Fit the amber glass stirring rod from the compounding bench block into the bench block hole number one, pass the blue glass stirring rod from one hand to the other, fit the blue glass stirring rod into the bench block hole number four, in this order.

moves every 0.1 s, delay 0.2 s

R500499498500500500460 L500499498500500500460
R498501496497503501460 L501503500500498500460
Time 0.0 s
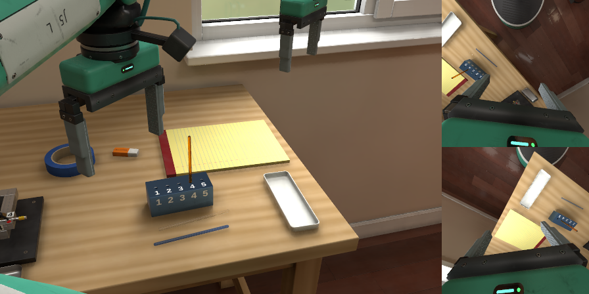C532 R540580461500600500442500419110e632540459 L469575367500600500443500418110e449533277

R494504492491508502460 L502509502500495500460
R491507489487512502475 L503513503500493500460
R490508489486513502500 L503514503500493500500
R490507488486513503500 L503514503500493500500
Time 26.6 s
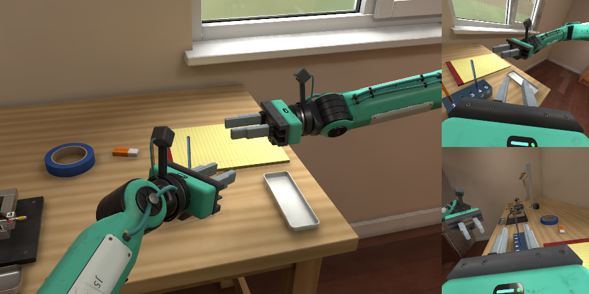C532 R504605436403500475475500597034e648584456 L501609403556526579582500442028e450602270

R501499499
hold
hold
R500499498
hold
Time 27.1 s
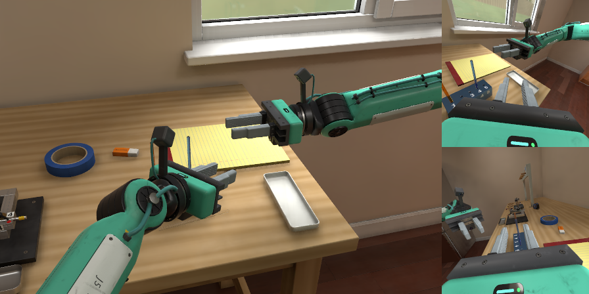C532 R504605436403500475475500597034e649584456 L501609403556526579582500442028e450602270

hold
hold
hold
hold
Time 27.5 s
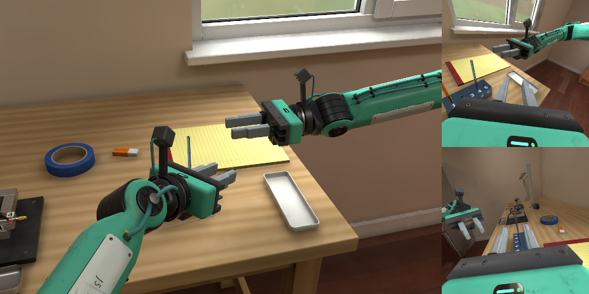C532 R504605436403500475475500597034e648584456 L501609403556526579582500442028e450602270

hold
hold
hold
hold
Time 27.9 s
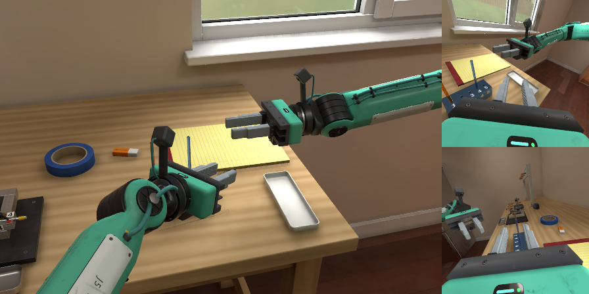C532 R504605436403500475475500597034e648584456 L501609403556526579582500442028e450602270

done
